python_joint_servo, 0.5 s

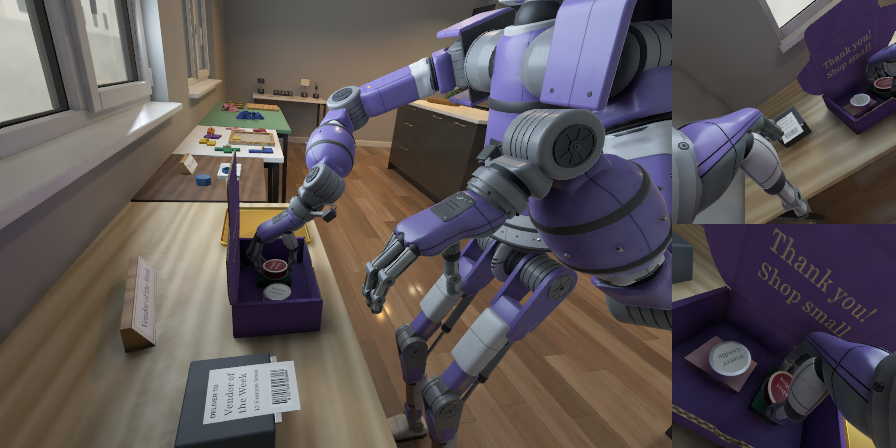R joints 80 25 -104 90 22 -61 92, 500 -43 44, 0 0 -100, 100 0 0, 49, tips 15 10 124, 21 73 125, 4 75 125, -12 68 122. L joints 6 27 19 143 33 -96 11, 343 287 220, 0 -1 -100, -100 0 0, 96, tips 15 11 123, 21 -104 125, 4 -105 125, -13 -105 122. Torso joints 496. Camera 535 592 461, -23 -87 -43, -97 21 10
right.servo_j([1.391, 0.436, -1.814, 1.562, 0.384, -1.066, 1.612])
right.gripper.move(0.049)
right.move_thumb(0.015, 0.010, 0.124)
right.move_index(0.021, 0.073, 0.125)
right.move_middle(0.004, 0.075, 0.125)
right.move_ring(-0.012, 0.068, 0.122)
left.servo_j([0.109, 0.474, 0.332, 2.493, 0.574, -1.682, 0.199])
left.gripper.move(0.096)
left.move_thumb(0.015, 0.011, 0.123)
left.move_index(0.021, -0.104, 0.125)
left.move_middle(0.004, -0.105, 0.125)
left.move_ring(-0.013, -0.105, 0.122)
torso.move(0.496)

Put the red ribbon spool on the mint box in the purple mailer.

right.servo_j([1.435, 0.473, -1.784, 1.660, 0.428, -1.134, 1.587])
right.gripper.move(0.057)
right.move_thumb(0.015, 0.006, 0.124)
right.move_index(0.021, 0.077, 0.125)
right.move_middle(0.004, 0.080, 0.125)
right.move_ring(-0.012, 0.073, 0.122)
left.servo_j([0.296, 0.341, 0.166, 2.254, 0.541, -1.522, 0.262])
left.gripper.move(0.054)
left.move_thumb(0.015, -0.013, 0.124)
left.move_index(0.021, -0.080, 0.126)
left.move_middle(0.004, -0.080, 0.125)
left.move_ring(-0.012, -0.081, 0.122)
